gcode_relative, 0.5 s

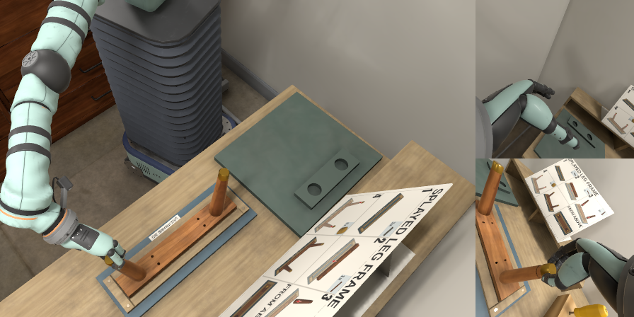R 430 -733 200, 12 -4 -99, 98 16 11, 17, tips 13 23 104, 19 53 105, 3 52 105. L 458 23 353, 48 -79 -39, -80 -57 18, 81, tips 13 10 103, 18 -89 104, 3 -89 105. Camera 769 -854 1012, -25 46 -85, 86 51 2

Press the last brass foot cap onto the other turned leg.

T1 G91 G1 X0.8 Y2.3 Z-12.5 A0.0 B0.0 C0.0 S2.3
